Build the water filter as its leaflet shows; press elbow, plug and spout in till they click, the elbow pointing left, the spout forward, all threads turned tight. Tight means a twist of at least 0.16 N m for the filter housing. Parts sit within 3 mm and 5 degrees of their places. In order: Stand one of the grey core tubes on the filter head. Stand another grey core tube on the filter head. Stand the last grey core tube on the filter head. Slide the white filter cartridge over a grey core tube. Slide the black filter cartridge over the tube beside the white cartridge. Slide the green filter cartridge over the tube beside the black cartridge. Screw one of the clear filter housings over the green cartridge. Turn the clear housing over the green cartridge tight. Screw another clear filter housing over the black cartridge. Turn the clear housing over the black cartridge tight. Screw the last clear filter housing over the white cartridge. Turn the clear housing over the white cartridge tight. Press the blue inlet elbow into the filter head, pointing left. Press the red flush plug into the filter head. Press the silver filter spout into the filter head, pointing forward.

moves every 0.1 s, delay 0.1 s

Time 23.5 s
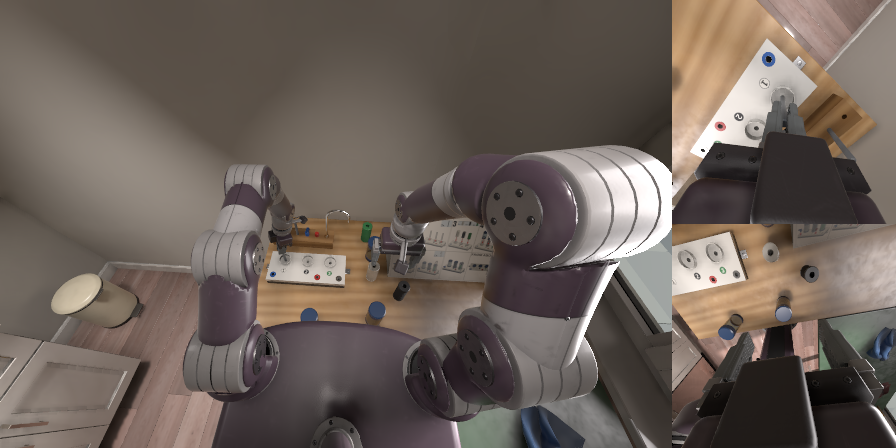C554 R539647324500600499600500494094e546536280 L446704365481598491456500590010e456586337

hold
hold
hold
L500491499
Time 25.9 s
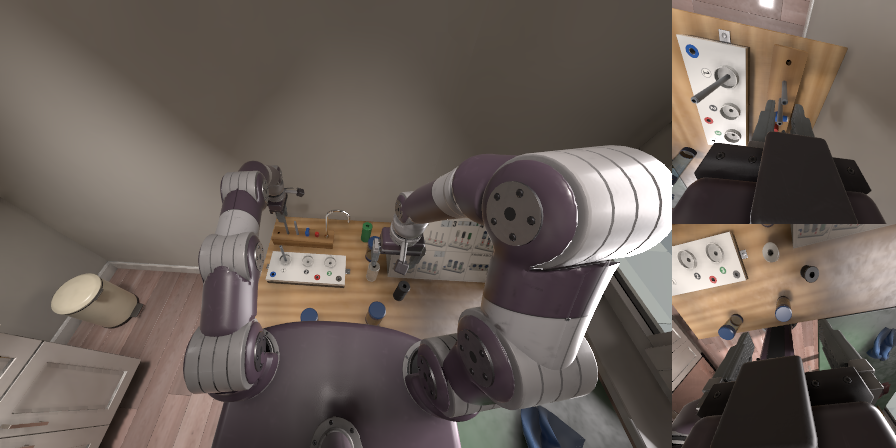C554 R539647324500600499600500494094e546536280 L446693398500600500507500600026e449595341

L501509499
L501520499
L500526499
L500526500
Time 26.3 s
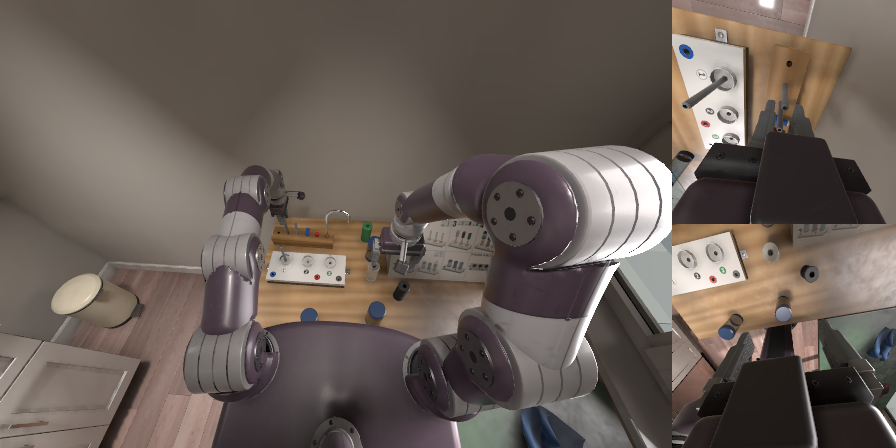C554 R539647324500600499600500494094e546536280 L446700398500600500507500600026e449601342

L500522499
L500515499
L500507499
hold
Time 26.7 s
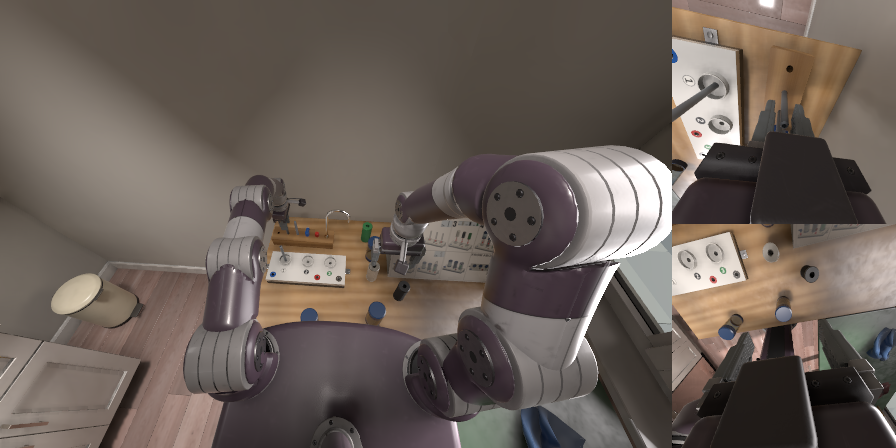C554 R539647324500600499600500494094e546536280 L446708398500600500507500600026e449607342

hold
L501499499500500500474
hold
hold
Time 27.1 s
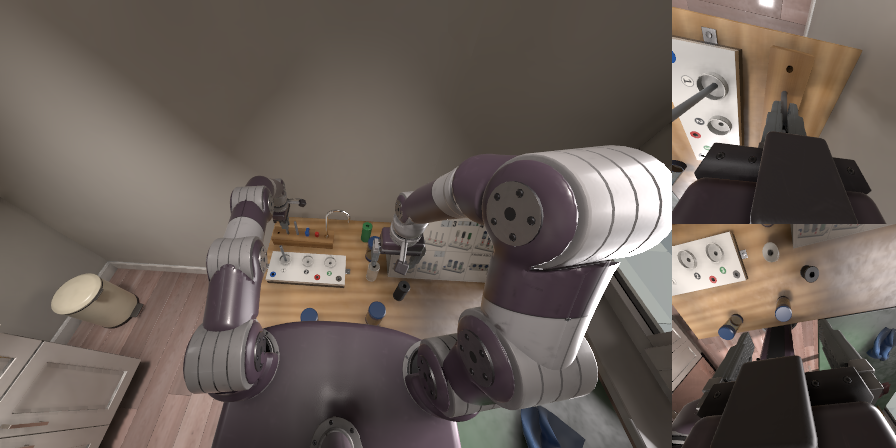C554 R539647324500600499600500494094e546536280 L446708398500600500507500600010e449608343

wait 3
L500486499
L500472499
L500463498500501500500
L502463496500503500500
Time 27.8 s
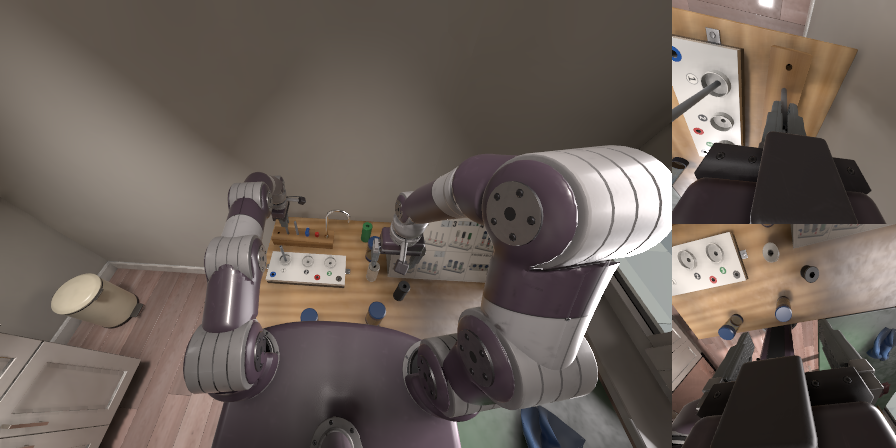C554 R539647324500600499600500494094e546536280 L446703398500600500507500600010e449603342

L506468490499510500500
L512475484499517500500
L517481477499521500500
L519486472499522500500
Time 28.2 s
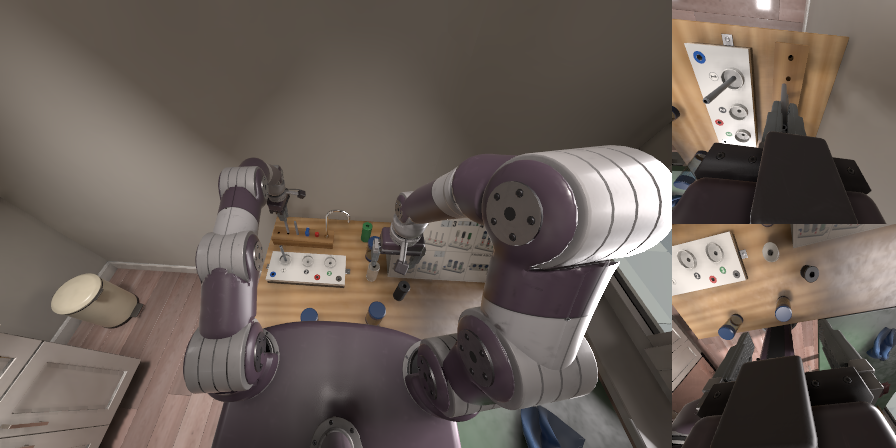C554 R539647324500600499600500494094e546536280 L448690395500600501520499598010e451589339

L521490470499523500500
L522493469499523500500
L522496468500523500500
L522498469500523500500
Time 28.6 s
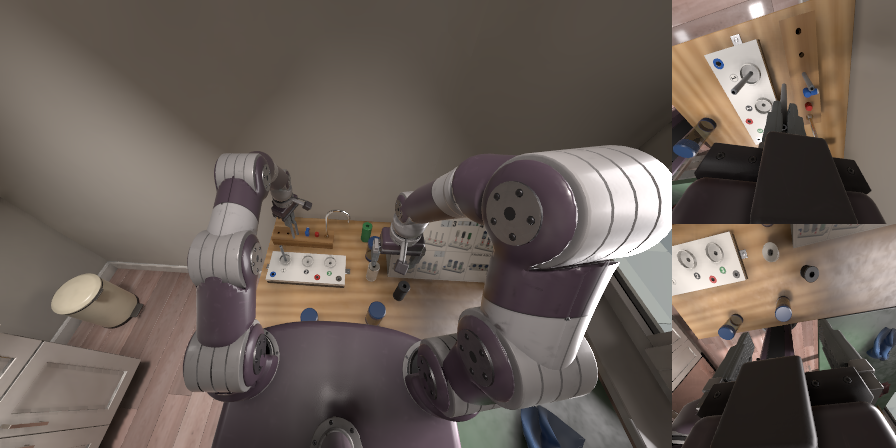C554 R539647324500600499600500494094e546536280 L457685383500600500551500586010e456577334

L522501469499523500500
L521505469499523500500
L519510472499522500500
L517513477499520500500
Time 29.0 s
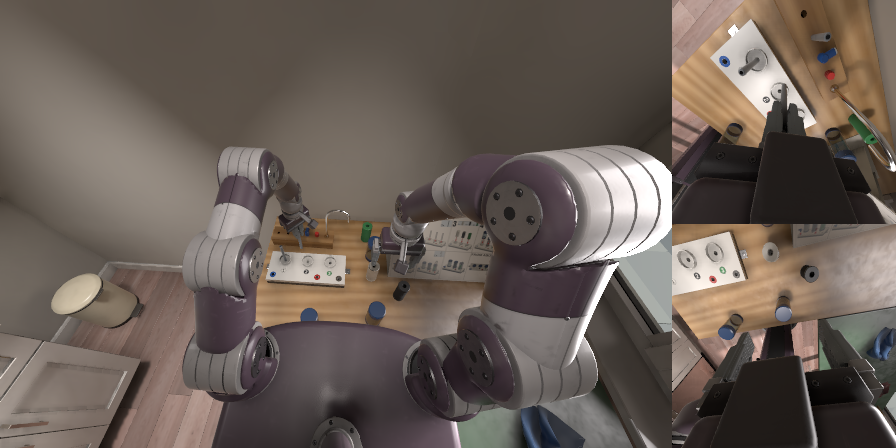C554 R539647324500600499600500494094e546536280 L466686370500600501577500564010e461571330

L511517485500515499500
L505518492500509499500
L501515496
L500510499500501500500
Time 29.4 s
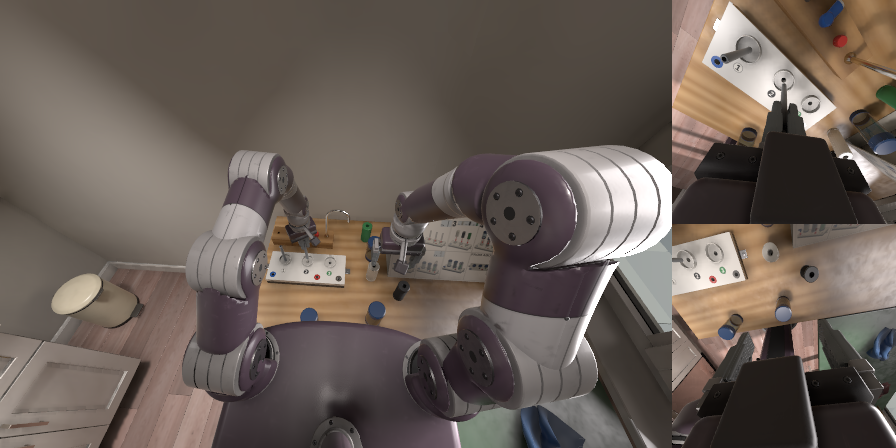C554 R539647324500600499600500494094e546536280 L471694364500600500589500545010e465575331

L500506499
L500503499
L500501499
hold
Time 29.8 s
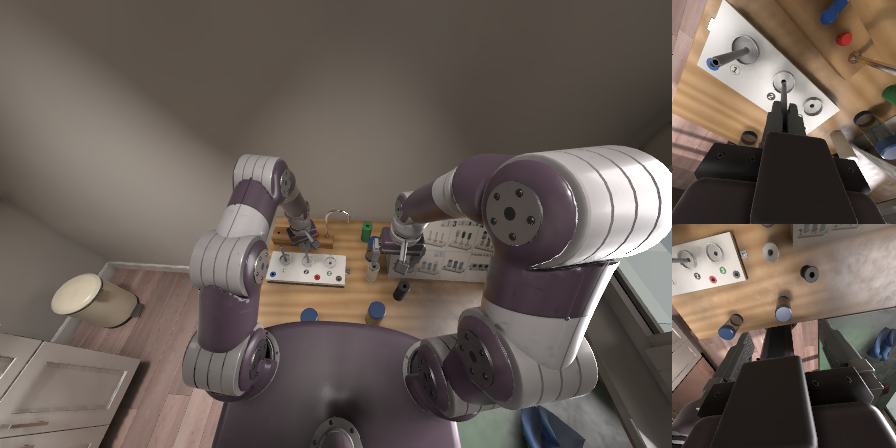C554 R539647324500600499600500494094e546536280 L471697363500600500590500544010e465577331

hold
hold
L499501500
L499503500
L499505500
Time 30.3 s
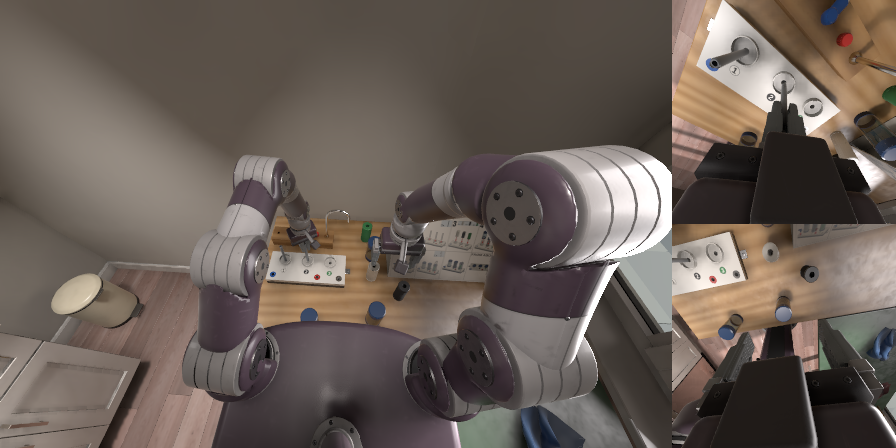C554 R539647324500600499600500494094e546536280 L470697364500600500590500544010e465577332

L499505499
L499505499
L500505499
L500505499
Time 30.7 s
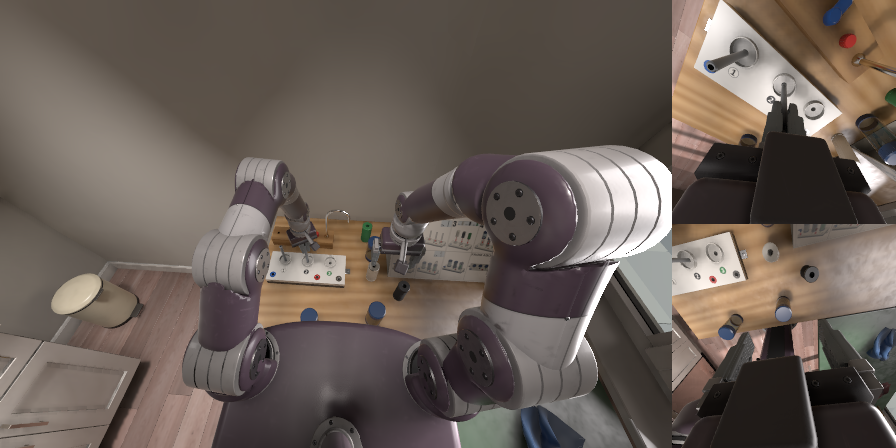C554 R539647324500600499600500494094e546536280 L470700364500600500590500544010e465579333

L500505499
L500505499
L500504499
L500505499
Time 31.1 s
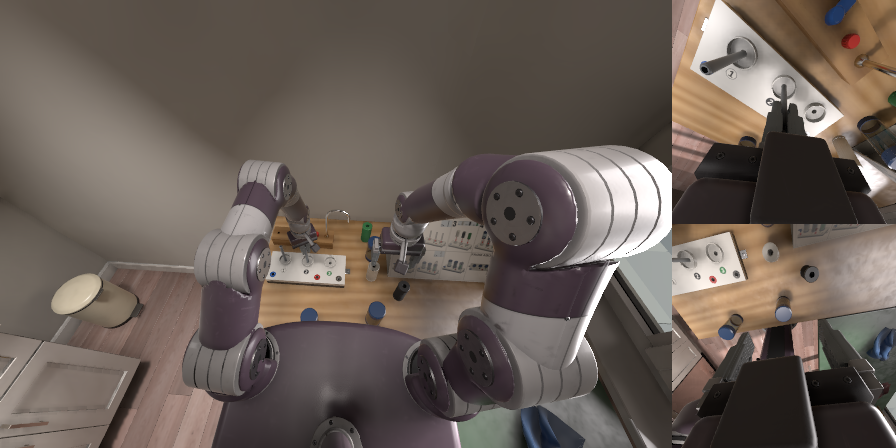C554 R539647324500600499600500494094e546536280 L470702364500600500590500544010e465581333

L500505499
L500504499
hold
hold
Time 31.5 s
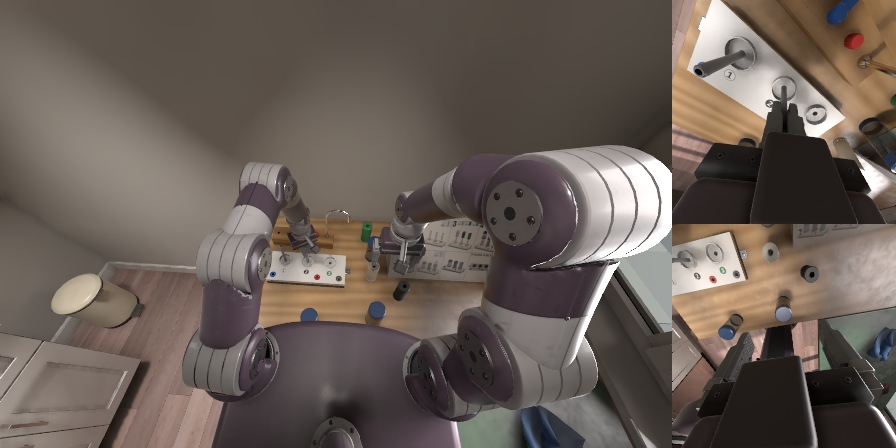C554 R539647324500600499600500494094e546536280 L470704364500600500590500544010e465583334

L500500499500500500516
hold
hold
hold
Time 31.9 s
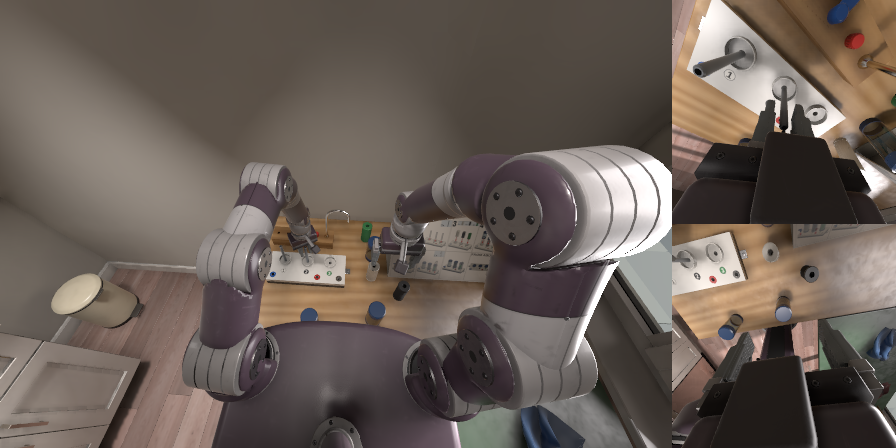C554 R539647324500600499600500494094e546536280 L470704364500600499590500544026e465583334

L500494499
L500481499
L499470501501500500500
L498467503501500501500
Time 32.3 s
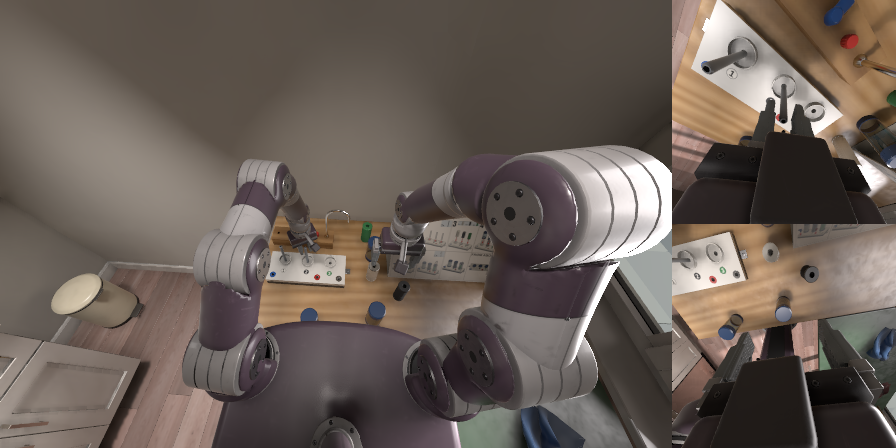C554 R539647324500600499600500494094e546536280 L470699364500600500590500544026e465581333

L495470510502500501500
L489475524504500502500
L484481537506500503500
L480487545507500504500
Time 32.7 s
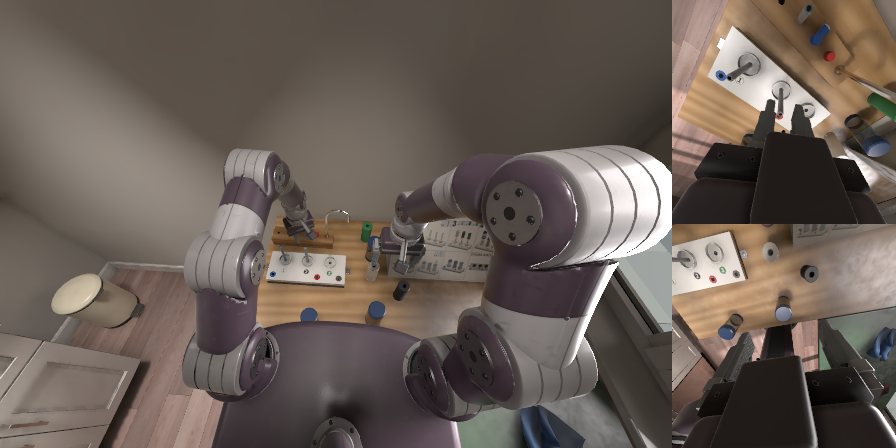C554 R539647324500600499600500494094e545536281 L467688372498600505590499544026e463572330

L479492549507500504500
L479499547507500504500
L482505540507500504500
L488511528506500503500
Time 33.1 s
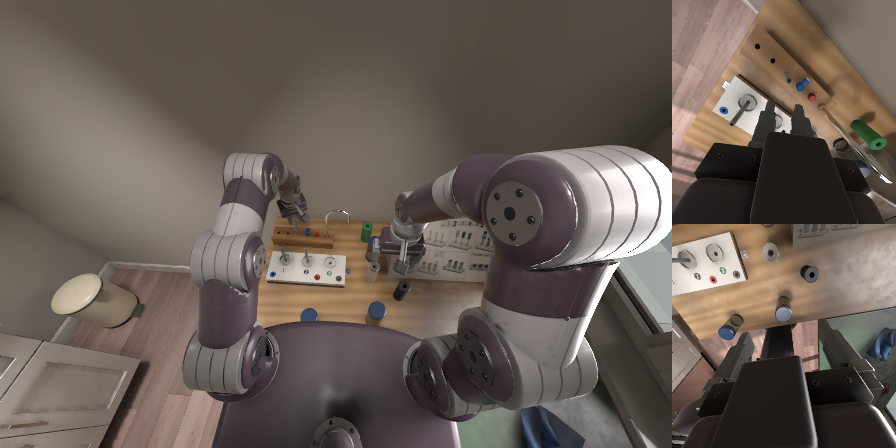C554 R539647324500600499600500494094e546536280 L458687393493599515590500544026e459580335

L494514516505500502500
L497513506
L499510501
L500506499
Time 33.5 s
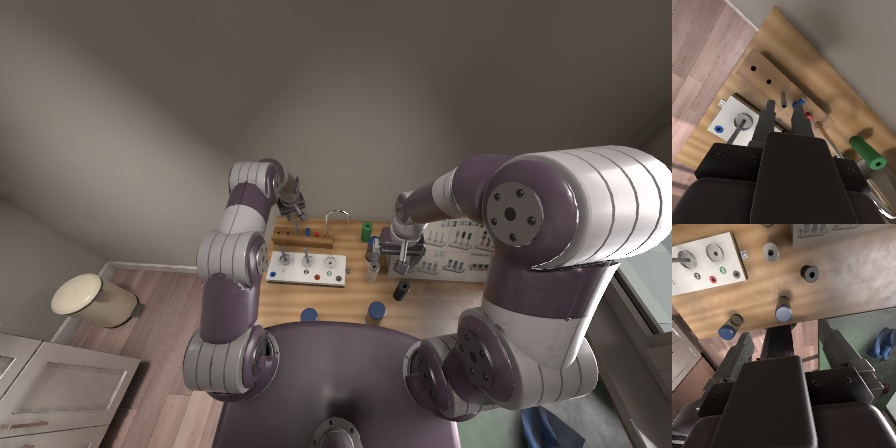C554 R539647324500600499600500494094e546536280 L456692398491598519590500544026e458585337

L501503499
hold
hold
hold
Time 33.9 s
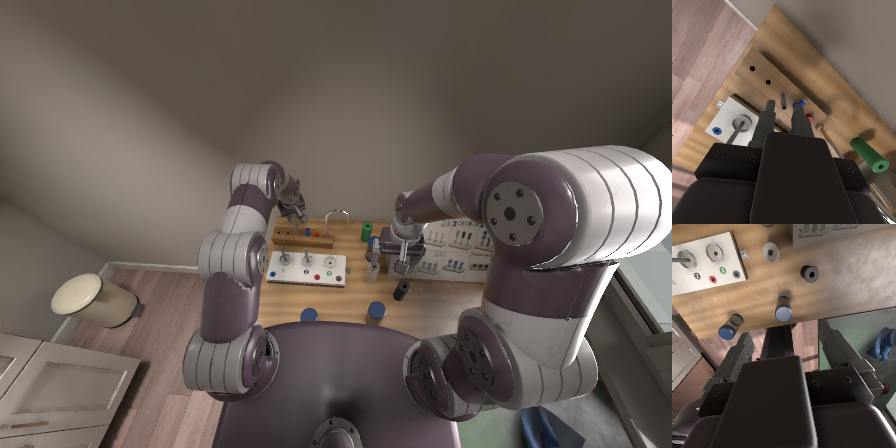C554 R539647324500600499600500494094e546536280 L456693398491598519590500544026e459587338

L501509499
L503520499
L502526498
L501526499500500500500
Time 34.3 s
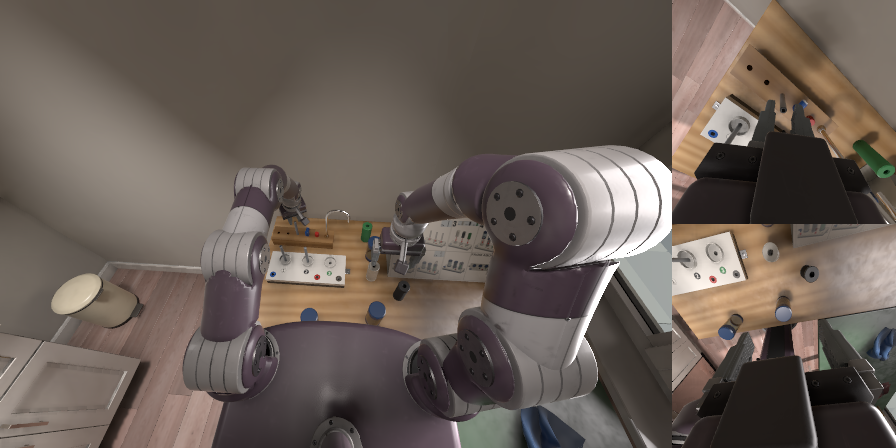C554 R539647324500600499600500494094e546536280 L457699398491598519590500544026e459590339

L500522499
L501515499
L501507499
L500502498
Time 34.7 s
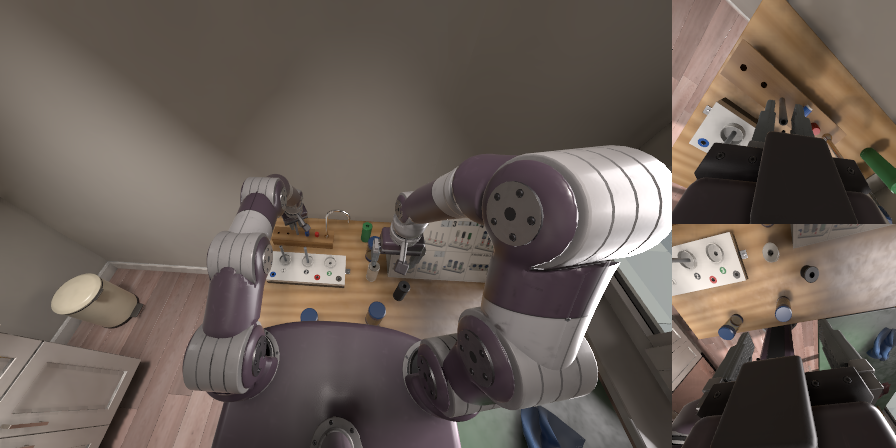C554 R539647324500600499600500494094e546536280 L457708398491598518590500544026e459599340

hold
L500499499500500500474
hold
hold
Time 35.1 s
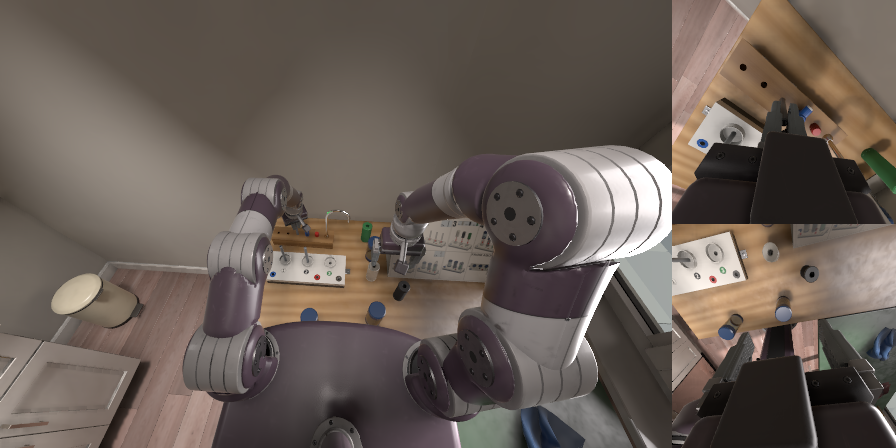C554 R539647324500600499600500494094e546536280 L457708398491598519590500544010e459599340

hold
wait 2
L500485499
L500470499
L501462498
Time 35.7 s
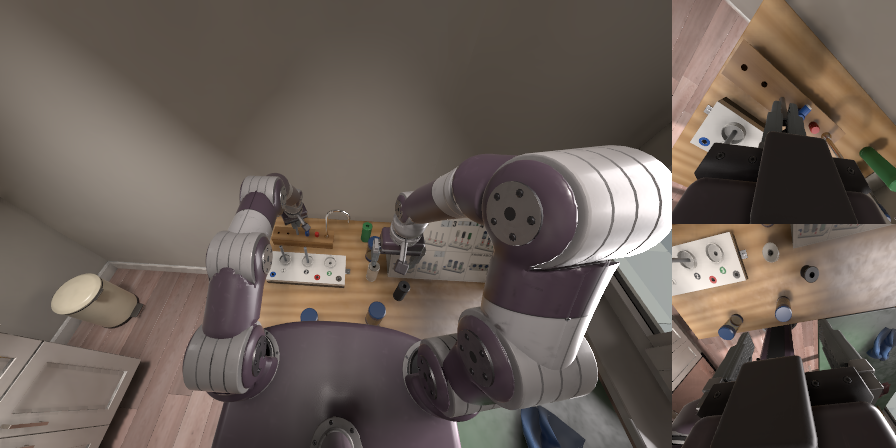C554 R539647324500600499600500494094e546536280 L457704397491598519590500544010e459597340

L503462496
L509466490
L517472483
L527479474
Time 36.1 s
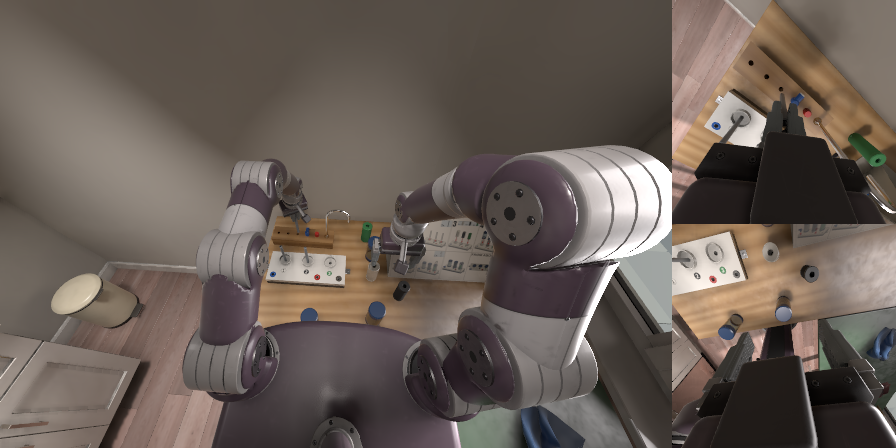C554 R539647324500600499600500494094e546536280 L459690395491598519590500544010e460584336

L536483466
L540489461
L541494460
L541500460
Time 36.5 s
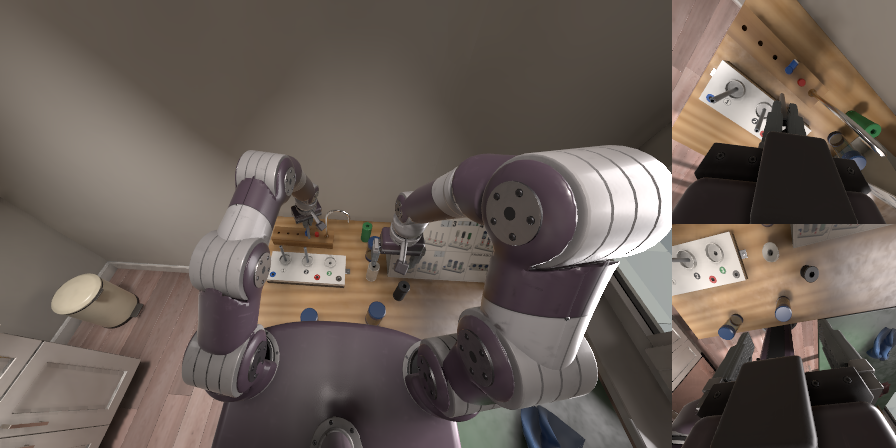C554 R539647324500600499600500494094e546536280 L474684381490598519590500544010e468573329

L540504461
Re500501501 L535510465e525499490
L529515471
L519521481
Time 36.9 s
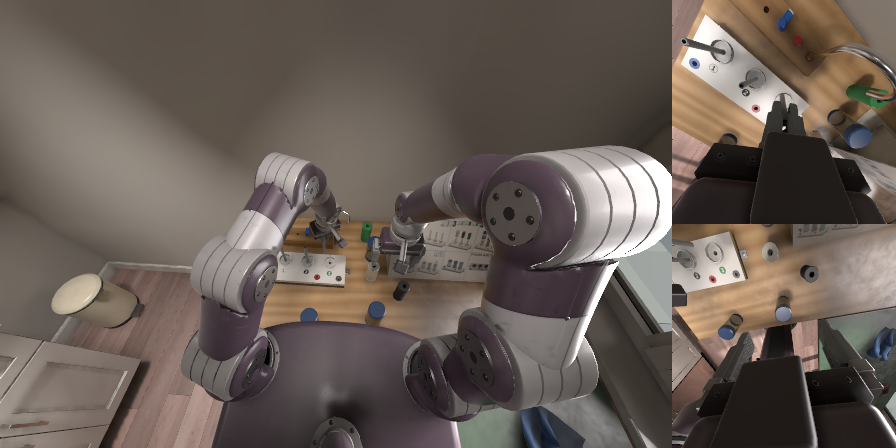C554 R539647324500600499600500494094e545536281 L489686367490598519590501544010e479570323

L510523490
L503519495
L501512498
L500506498
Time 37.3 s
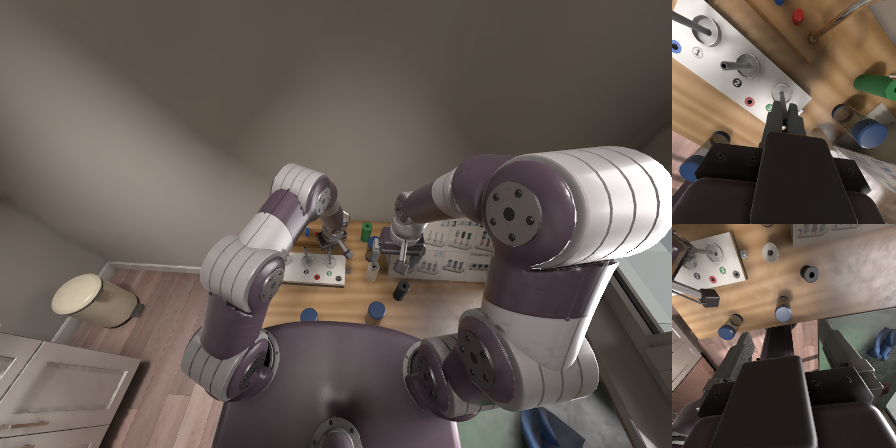C554 R539647324500600499600500494094e545536280 L493695363490598518590501544010e484576323

L500503499
hold
L499500499
hold
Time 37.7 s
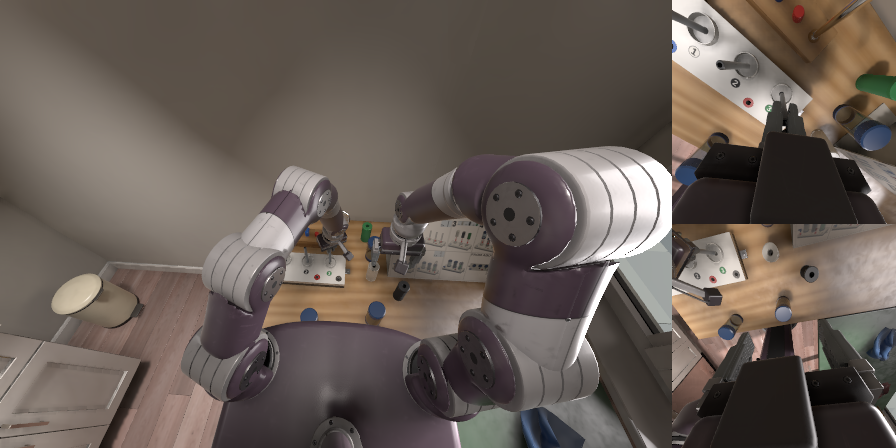C554 R539647324500600499600500494094e545536280 L493697363490598518590500544010e484578324

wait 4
L499499499
hold
hold
hold
L499501498
L499503498
L499505499500500499500
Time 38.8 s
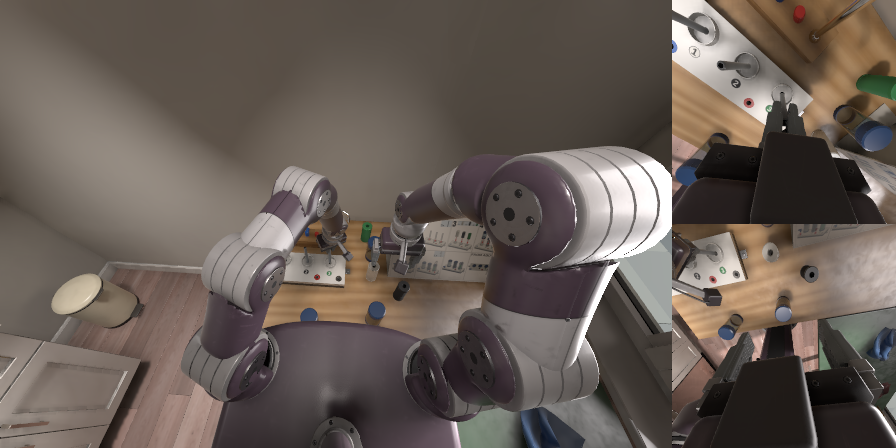C554 R539647324500600499600500494094e545536280 L493698363490598518590500544010e484579324

L499505499
L499505499
L500505499
L500505499
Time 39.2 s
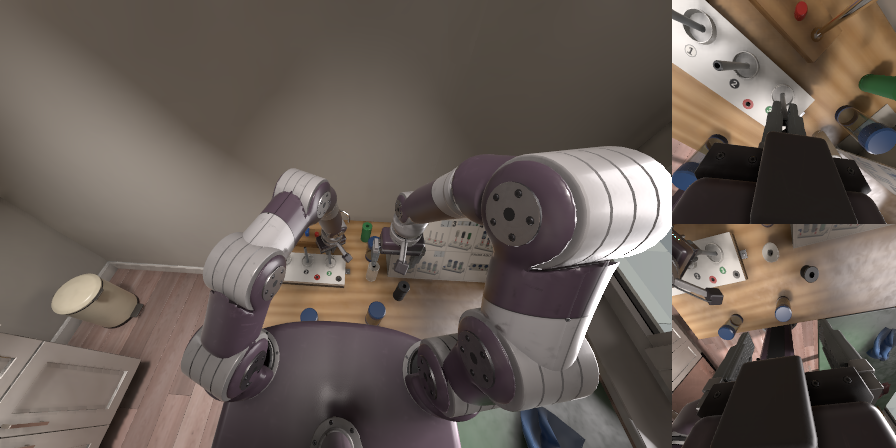C554 R539647324500600499600500494094e545536280 L493700363491598518590500544010e484580324

L500505499
L499505499
L499504499
L499504499
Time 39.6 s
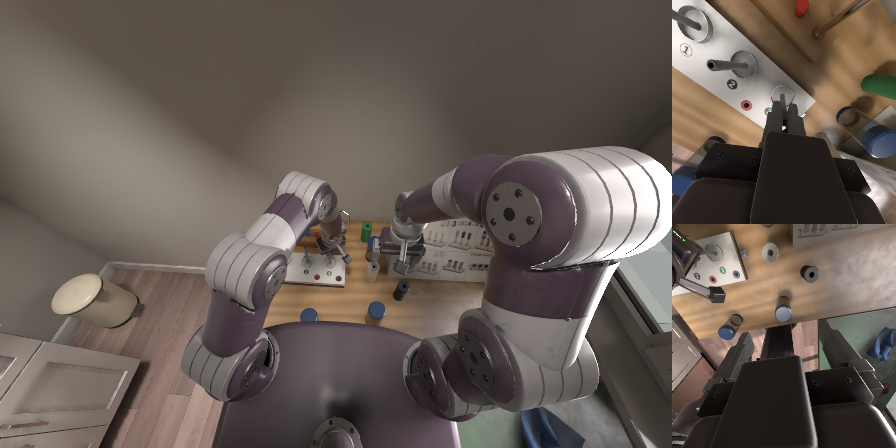C554 R539647324500600499600500494094e545536280 L493702363491598518590500544010e484583325

L500505499
L500505499
L500503500
L500499499
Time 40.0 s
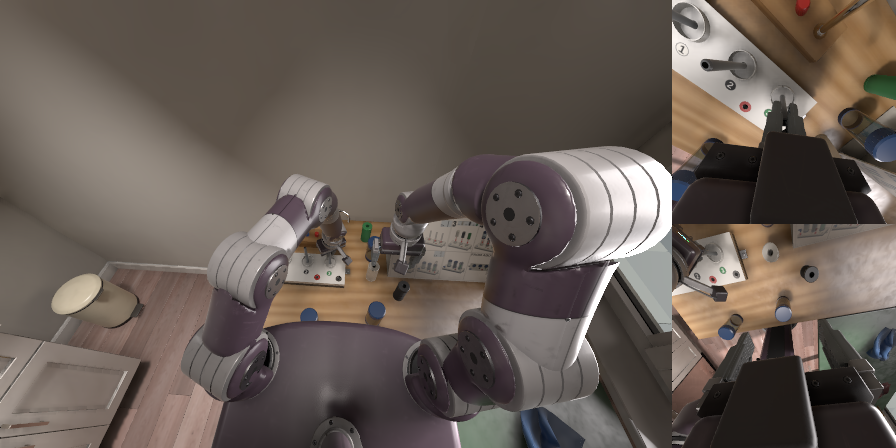C554 R539647324500600499600500494094e545536281 L493704363491598518590500544010e485585325

L499499499
hold
hold
hold
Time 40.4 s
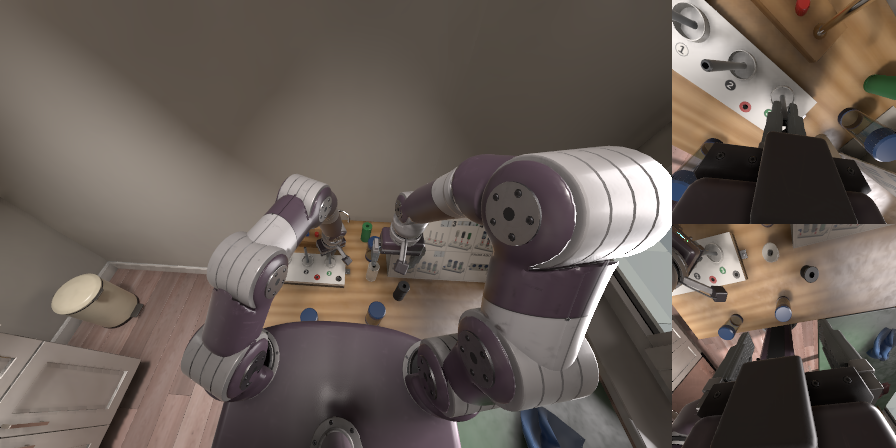C554 R539647324500600499600500494094e545536280 L493704363491598518590500544010e485585325

hold
L500499499500500500516
hold
hold
hold
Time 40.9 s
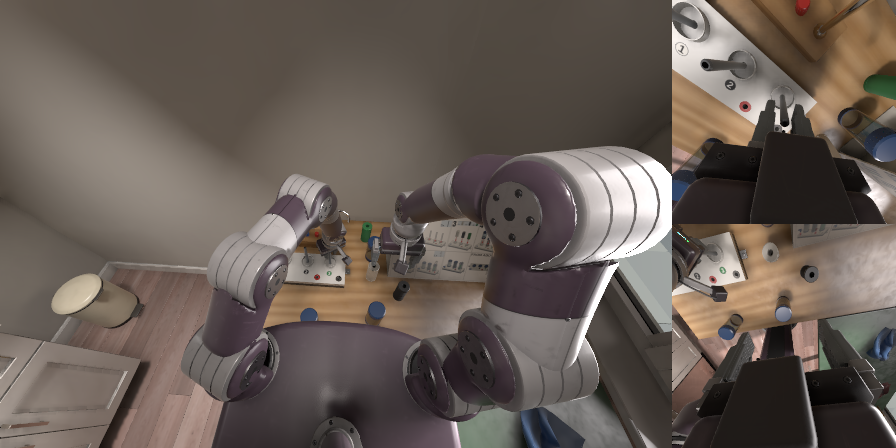C554 R539647324500600499600500494094e545536280 L493704363491598518590500544026e485584325

hold
R511503498 L499489499
R526508497 L499476499500500501500
R540512496 L502469499499502501500
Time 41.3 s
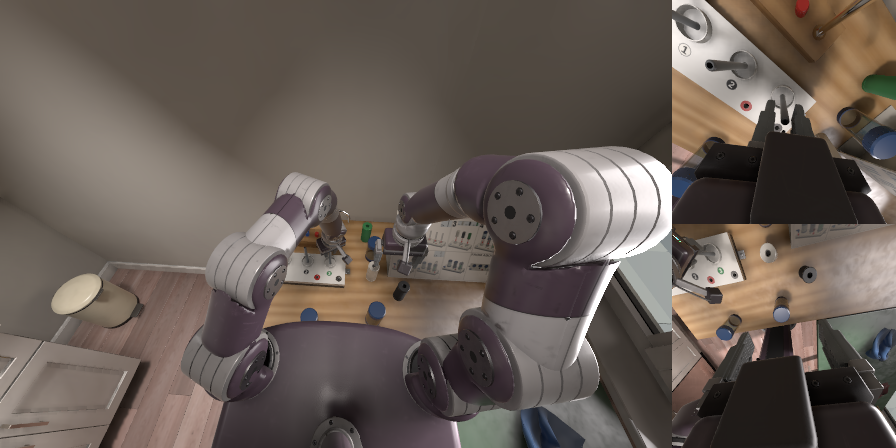C554 R544649324500600499600500494094e547536281 L493700363491598518590500544026e485580324

R549515495 L506469497498504500500
R553517495 L516474495497506499500
R553517496 L528482492496509499500
R554516496501500498500 L539490488495513498500
